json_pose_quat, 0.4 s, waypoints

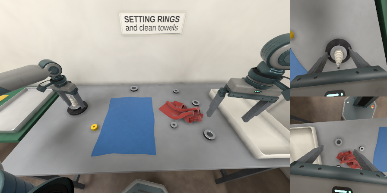R 449 -272 1000, 0 0 -100, 0 100 0, 128. L 493 542 856, 0 0 -100, 5 100 0, 90. Base. Camera 136 16 1348, 72 14 -68, 18 -98 0
{"right": {"position": [0.449, -0.272, 1.000], "rotation": [0.001, 0.000, -1.000, 0.001], "gripper": 0.128}, "left": {"position": [0.493, 0.542, 0.856], "rotation": [0.000, -0.025, -1.000, 0.001], "gripper": 0.090}, "base": [0.000, 0.000, 0.000]}

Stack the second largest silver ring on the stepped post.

{"right": {"rotation": [0.001, 0.000, -1.000, 0.000]}, "left": {"position": [0.501, 0.534, 0.952], "rotation": [-0.005, -0.021, -1.000, 0.003]}}
